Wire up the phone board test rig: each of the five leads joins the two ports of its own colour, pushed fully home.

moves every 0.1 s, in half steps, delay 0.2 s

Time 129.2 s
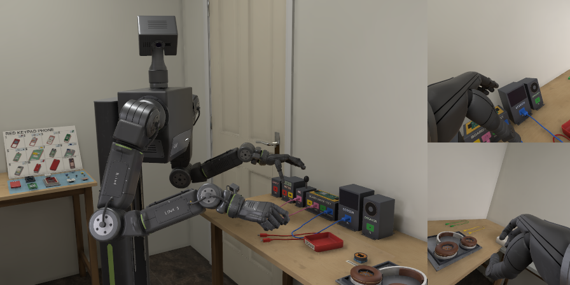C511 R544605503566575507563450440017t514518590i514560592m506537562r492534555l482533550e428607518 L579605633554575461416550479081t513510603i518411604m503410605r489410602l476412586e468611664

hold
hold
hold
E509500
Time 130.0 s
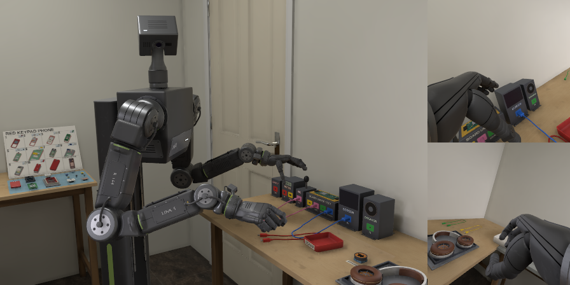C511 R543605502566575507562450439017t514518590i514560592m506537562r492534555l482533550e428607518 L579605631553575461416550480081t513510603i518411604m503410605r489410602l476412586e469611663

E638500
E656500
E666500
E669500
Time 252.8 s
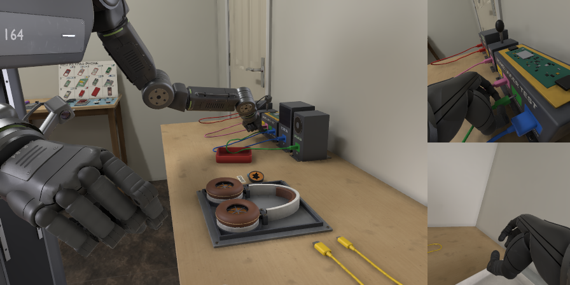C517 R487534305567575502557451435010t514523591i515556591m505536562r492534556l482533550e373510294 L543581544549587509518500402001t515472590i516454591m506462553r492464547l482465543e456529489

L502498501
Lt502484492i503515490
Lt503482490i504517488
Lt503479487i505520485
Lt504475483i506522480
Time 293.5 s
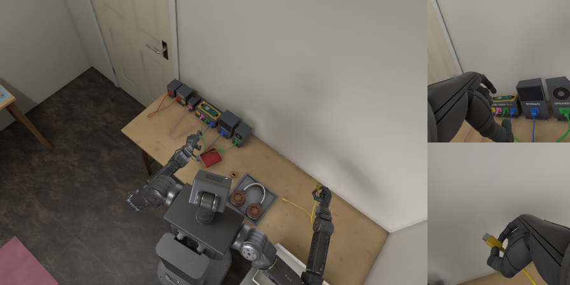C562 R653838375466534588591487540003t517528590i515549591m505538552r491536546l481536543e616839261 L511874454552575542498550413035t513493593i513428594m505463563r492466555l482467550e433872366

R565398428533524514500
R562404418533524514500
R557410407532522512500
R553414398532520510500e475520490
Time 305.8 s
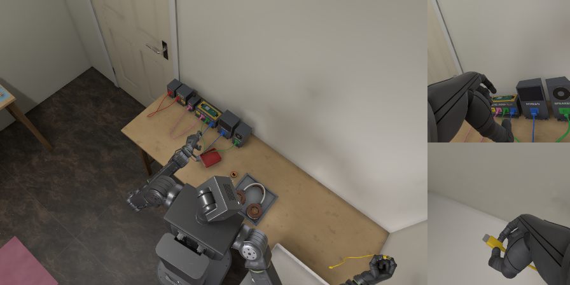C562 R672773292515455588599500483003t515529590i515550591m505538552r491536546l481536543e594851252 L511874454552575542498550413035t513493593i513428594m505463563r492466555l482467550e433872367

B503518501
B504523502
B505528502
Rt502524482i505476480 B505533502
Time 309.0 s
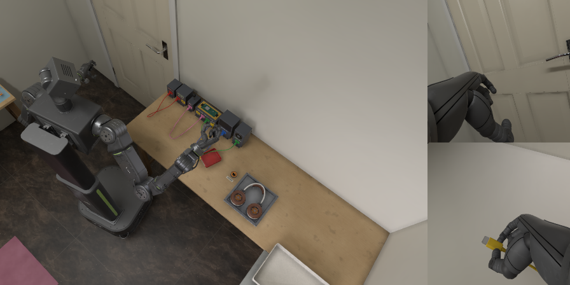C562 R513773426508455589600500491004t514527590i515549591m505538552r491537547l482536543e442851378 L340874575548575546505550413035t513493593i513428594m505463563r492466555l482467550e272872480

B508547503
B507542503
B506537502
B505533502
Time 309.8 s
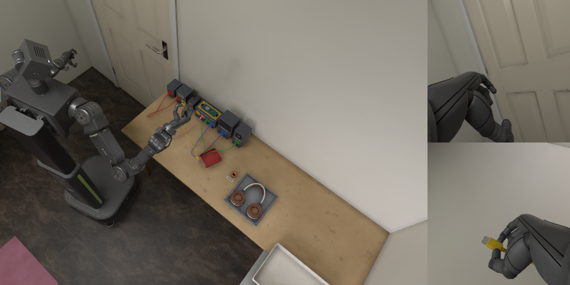C562 R487773446507455589600500492004t514527590i515549591m505538552r491537547l482536543e415851398 L313874592548575546506550413035t513493593i513428594m505463563r492466555l482467550e244872498

B501508501
hold
hold
hold
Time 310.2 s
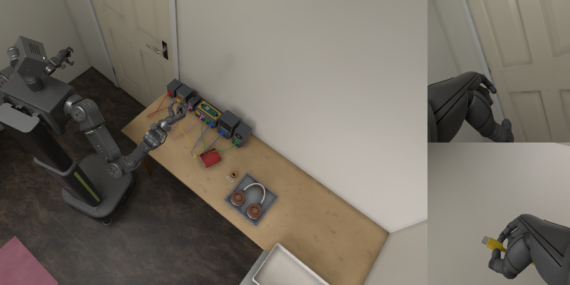C562 R484773449507455589600500492004t514527590i515549591m505538552r491537547l482536543e412851400 L309874594548575546506550413035t513493593i513428594m505463563r492466555l482467550e241872500

Rt504515492
hold
hold
hold
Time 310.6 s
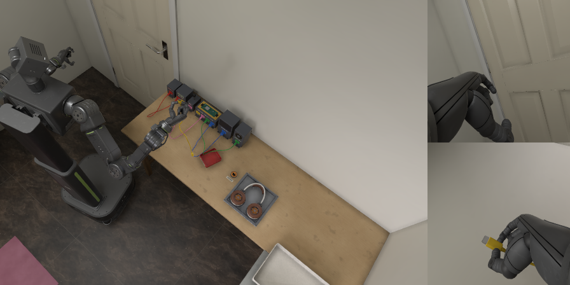C562 R485773448507455589600500492004t516527590i515549591m505538552r491537547l482536543e412851400 L310874594548575546506550413035t513493593i513428594m505463563r492466555l482467550e241872500

hold
hold
hold
hold
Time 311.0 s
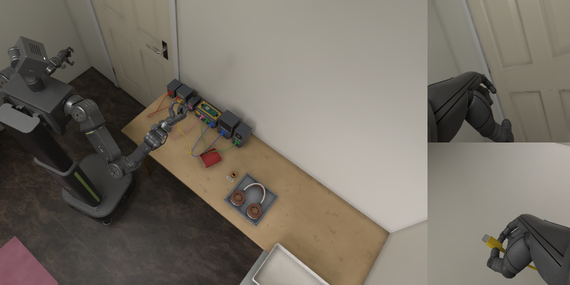C562 R485773448507455589600500492004t516527590i515549591m505538552r491537547l482536543e412851400 L310874594548575546506550413035t513493593i513428594m505463563r492466555l482467550e241872500

hold
hold
hold
hold
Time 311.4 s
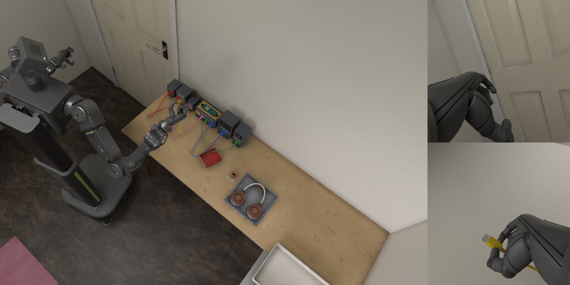C562 R485773448507455589600500492004t517527590i515549591m505538552r491537547l482536543e412851400 L310874594548575546506550413035t513493593i513428594m505463563r492466555l482467550e241872500

hold
hold
hold
hold
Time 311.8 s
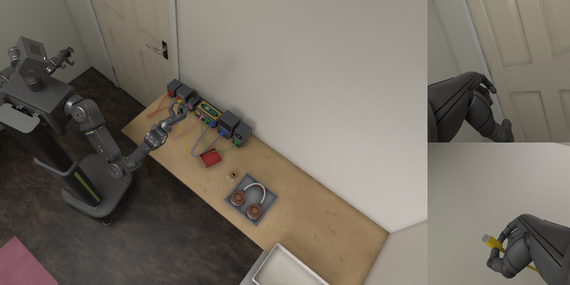C562 R485773448507455589600500492004t517527590i515549591m505538552r491537547l482536543e412851400 L310874594548575546506550413035t513493593i513428594m505463563r492466555l482467550e241872500

hold
Rt500514492
hold
hold
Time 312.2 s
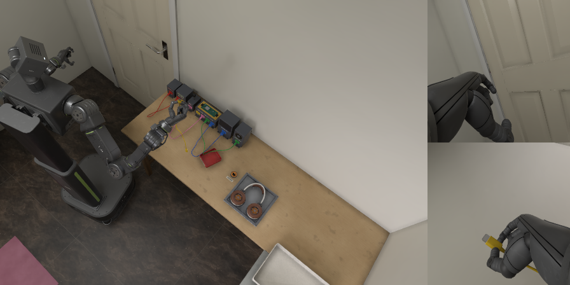C562 R485773448507455589600500492004t516527590i515549591m505538552r491537547l482536543e412851400 L310874594548575546506550413035t513493593i513428594m505463563r492466555l482467550e241872500

hold
hold
hold
hold
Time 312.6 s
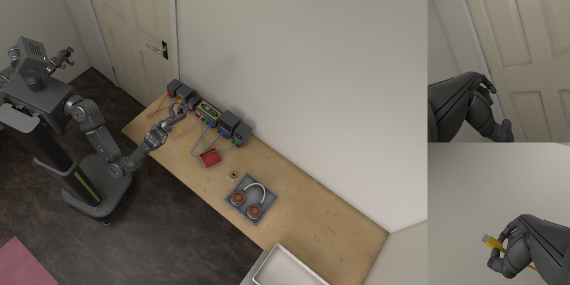C562 R485773448507455589600500492004t516527590i515549591m505538552r491537547l482536543e412851400 L310874594548575546506550413035t513493593i513428594m505463563r492466555l482467550e241872500

hold
hold
hold
hold
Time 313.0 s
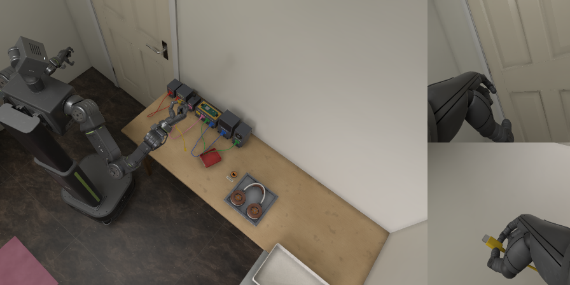C562 R485773448507455589600500492004t516527590i515549591m505538552r491537547l482536543e412851400 L310874594548575546506550413035t513493593i513428594m505463563r492466555l482467550e241872500

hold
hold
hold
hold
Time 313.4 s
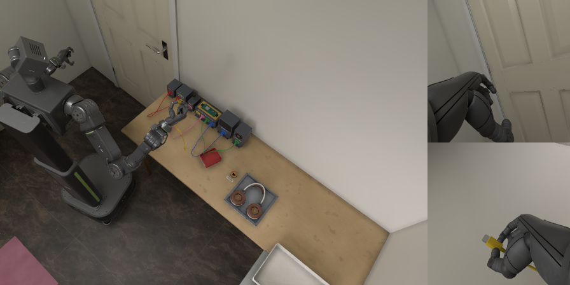C562 R485773448507455589600500492004t516527590i515549591m505538552r491537547l482536543e412851400 L310874594548575546506550413035t513493593i513428594m505463563r492466555l482467550e241872500

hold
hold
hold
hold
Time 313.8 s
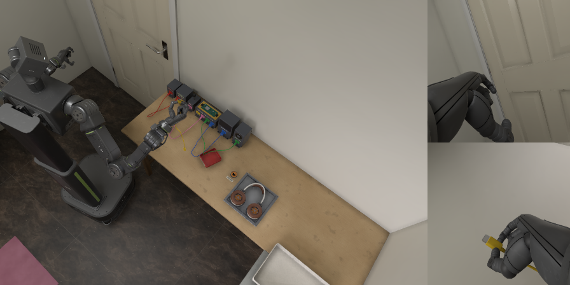C562 R485773448507455589600500492004t516527590i515549591m505538552r491537547l482536543e412851400 L310874594548575546506550413035t513493593i513428594m505463563r492466555l482467550e241872500

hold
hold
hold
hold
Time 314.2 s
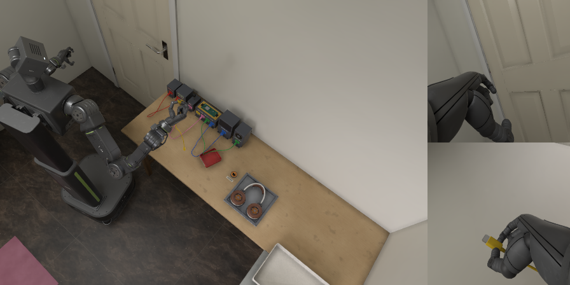C562 R485773448507455589600500492004t516527590i515549591m505538552r491537547l482536543e412851400 L310874594548575546506550413035t513493593i513428594m505463563r492466555l482467550e241872500

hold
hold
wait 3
R496506489
R497514479
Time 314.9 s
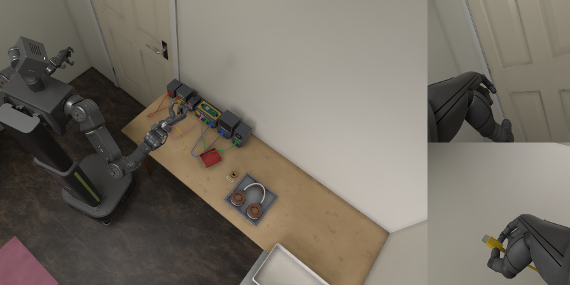C562 R485773448507455589600500492004t516527590i515549591m505538552r491537547l482536543e412851400 L310874594548575546506550413035t513493593i513428594m505463563r492466555l482467550e241872500

R497524474
R497530474
R496536480500498500500
R496544485500494500500
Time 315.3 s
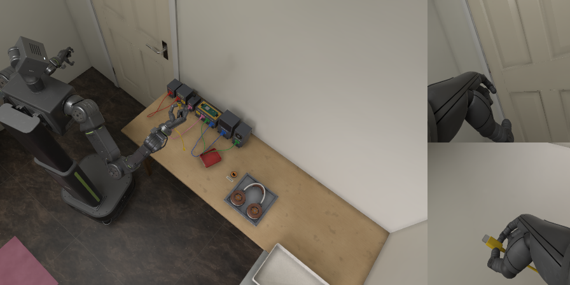C562 R485778444507455589600500492004t516527590i515549591m505538552r491537547l482536543e410854402 L310874594548575546506550413035t513493593i513428594m505463563r492466555l482467550e241872500

R495550493500492500500
R496556500500488500500
R496562509500488500500
R495568515500488500500
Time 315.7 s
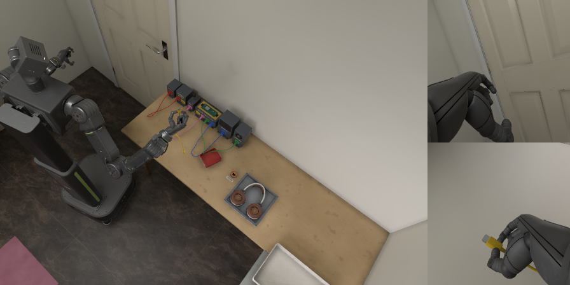C562 R485787442502454589600500498004t516527590i515549591m505538552r491537547l482536543e407860406 L310874594548575546506550413035t513493593i513428594m505463563r492466555l482467550e241872500

R494576526498490499500
R494580535498490499500t501517490i503485491r500499500
R492584547498492499500t502520488i504483489
R493586559500492500500t502522486i504481487
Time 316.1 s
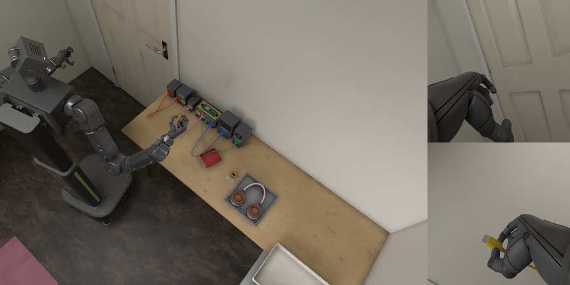C562 R484801447496455589600500504004t515527590i515549591m505538552r491536547l482536543e403867413 L310874594548575546506550413035t513493593i513428594m505463563r492466555l482467550e241872500

R494588571500494500500t503524483i505479484
R495588578500494500500t503526480i506477481
R495588582497494501500t504527479i506476480
R496588585494492499500
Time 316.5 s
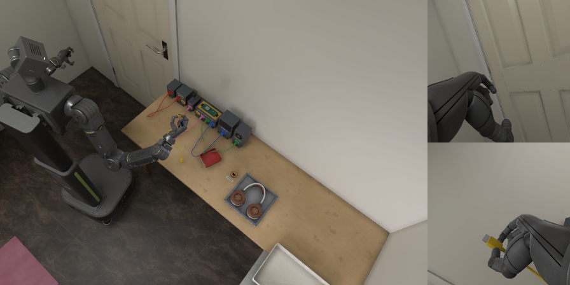C562 R483815458493454589600500507003t515528590i515549591m505538552r491536547l482536543e398874423 L310874594548575546506550413035t513493593i513428594m505463563r492466555l482467550e241872500

R499588584487494500500
R501590579479494498500
R504590573466496497500
R504594569457500497500
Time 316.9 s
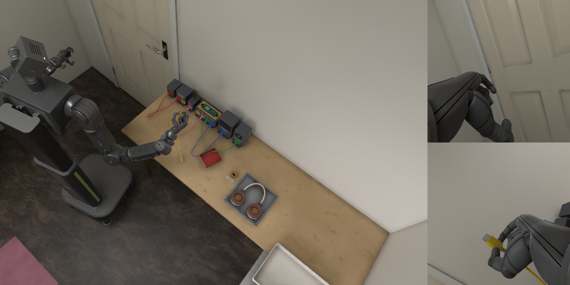C562 R483834475489462592599500512003t516528590i515550591m505538552r491536547l482536543e395878431 L310874594548575546506550413035t513493593i513428594m505463563r492466555l482467550e241872500

R508594566448504497500e502492474
R508594564444508497500
R509588563439512497500
R508584560438516499500
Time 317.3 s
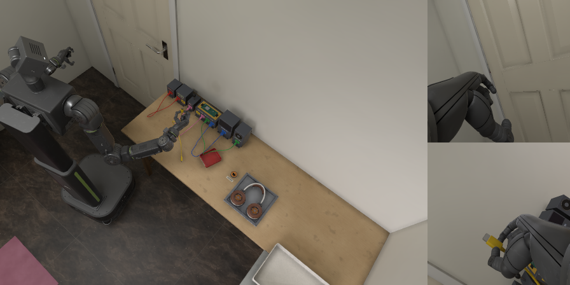C562 R484850487490488599600501510003t516528590i515550591m505538552r491536547l482536543e395877429 L310874594548575546506550413035t513493593i513428594m505463563r492466555l482467550e241872500

R506578556437518500500
R502574555437520500500e509502513
R500570554438520503500
R497568552439522506500
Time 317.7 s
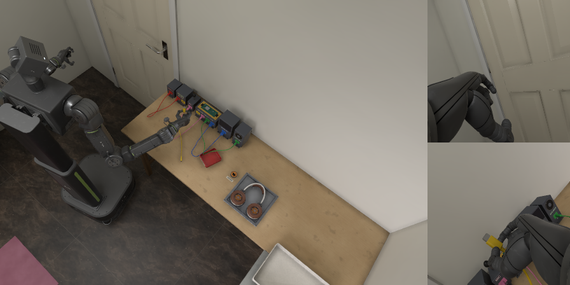C562 R486868499502530595600503497003t516528590i515550591m505538552r491536547l482536543e396876426 L310874594548575546506550413035t513493593i513428594m505463563r492466555l482467550e241872500

R493566550440524508500
R489564550442526509500
R481562548443528512500e496512585
R474560549444528515500e507504572
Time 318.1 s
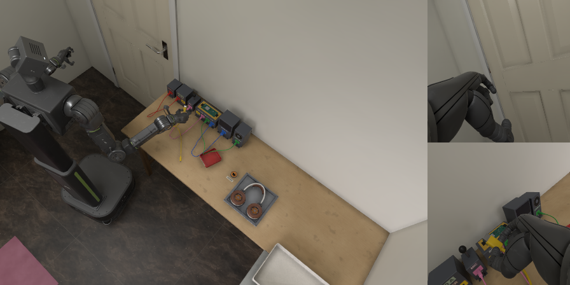C562 R486880507510559580599505484003t516528590i515550591m505538552r491536547l482536543e396879439 L310874594548575546506550413035t513493593i513428594m505463563r492466555l482467550e241872500

R465562548445528517500e509500571
R460564549446530518500e505498580
R454566553448532519500e491496605
R453570559452534521500e457488646
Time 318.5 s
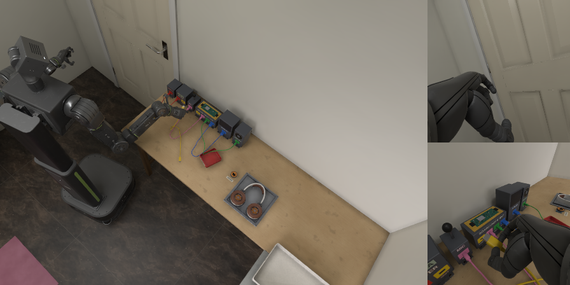C562 R480892515515583554593506465003t516528590i515550591m505538552r491536547l482536543e397879453 L310874594548575546506550413035t513493593i513428594m505463563r492466555l482467550e241872500

R454576571462532519500e451476654
R460580581471526517500e470466630
R479578579484518510500
R499570571
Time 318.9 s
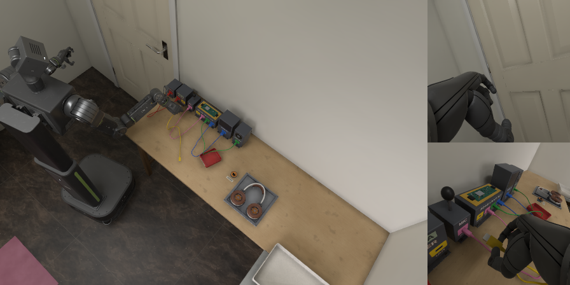C562 R472906527512595529584506446003t516528590i515550591m505538552r491536547l482536543e391876477 L310874594548575546506550413035t513493593i513428594m505463563r492466555l482467550e241872500

R510556556
R512540544
R508524524
R504510511
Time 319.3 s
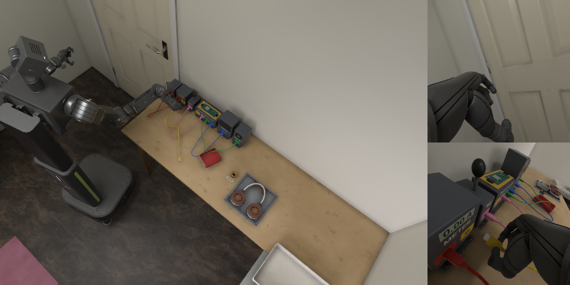C562 R473918539512596525581505442003t516528590i515550591m505538552r491536547l482536543e395871486 L310874594548575546506550413035t513493593i513428594m505463563r492466555l482467550e241872500

Rt502525481i506476481
Rt501521485i505479485m500500499r500501499l500500499
Rt500517488i504483489m500500498r500501498
Rt499513492i503487493m500500499
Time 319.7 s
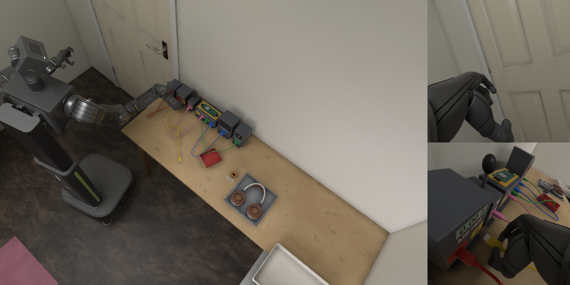C562 R473919540512596526581506442003t516528590i515549591m505538552r491537547l481536542e396870487 L310874594548575546506550413035t513493593i513428594m505463563r492466555l482467550e241872500

hold
Rm500500501r500500501l500500501
R502500496
hold
